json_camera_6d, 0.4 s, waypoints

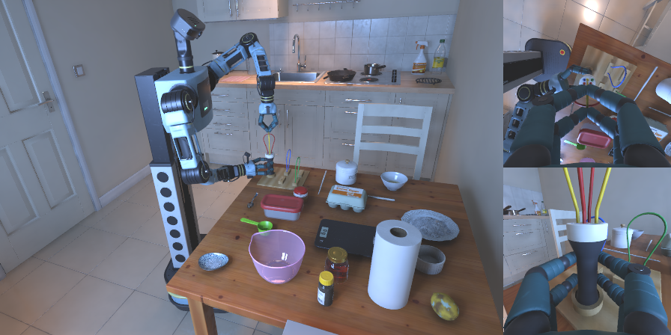R 92 -14 1600, 96 -18 21, 27 42 -87, 21, tips 19 -18 130, 19 19 130, -19 19 130, -19 -18 130. L 82 -187 1534, 6 89 45, 100 -4 -5, 0, tips 19 4 128, 19 -7 127, -19 -5 127, -19 5 127. Base. Camera 788, -7 -89 -45
{"right": {"position": [0.092, -0.014, 1.600], "rotation": [-0.068, -0.890, -0.450, 0.273, 0.417, -0.867], "gripper": 0.021, "thumb": [0.019, -0.018, 0.130], "index": [0.019, 0.019, 0.130], "middle": [-0.019, 0.019, 0.130], "ring": [-0.019, -0.018, 0.130]}, "left": {"position": [0.082, -0.187, 1.534], "rotation": [0.024, -0.456, 0.890, 0.998, -0.043, -0.049], "gripper": 0.000, "thumb": [0.019, 0.004, 0.128], "index": [0.019, -0.007, 0.127], "middle": [-0.019, -0.005, 0.127], "ring": [-0.019, 0.005, 0.127]}, "base": [0.000, 0.000, 0.000]}

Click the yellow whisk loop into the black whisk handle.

{"right": {"position": [0.092, -0.014, 1.600], "rotation": [-0.068, -0.890, -0.452, 0.273, 0.419, -0.866], "gripper": 0.006, "thumb": [0.019, 0.010, 0.116], "index": [0.019, -0.026, 0.095], "middle": [-0.019, -0.026, 0.095], "ring": [-0.019, 0.024, 0.101]}, "left": {"position": [0.082, -0.175, 1.540], "rotation": [0.024, -0.456, 0.889, 0.998, -0.044, -0.049], "gripper": 0.000, "thumb": [0.019, -0.005, 0.124], "index": [0.019, 0.007, 0.119], "middle": [-0.019, 0.008, 0.119], "ring": [-0.019, -0.008, 0.119]}, "base": [0.000, 0.000, 0.000]}
